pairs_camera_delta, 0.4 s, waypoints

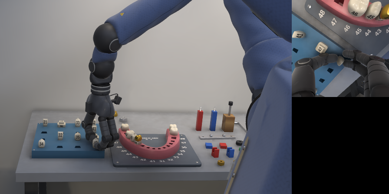R -155 155 1455, -8 95 30, 65 28 -70, 12, tips 0 -18 158, 15 15 159, -15 18 160. Base. Camera 1420, 7 -95 -30

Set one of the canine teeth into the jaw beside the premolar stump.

position x=+0 y=-5 z=-2 grip=-12 thumb thumb_x=+0 thumb_y=+2 thumb_z=-1 index index_x=+0 index_y=-1 index_z=+0 middle middle_x=+0 middle_y=-4 middle_z=-1 | base forward=+0 left=+0 turn_left=+0.0
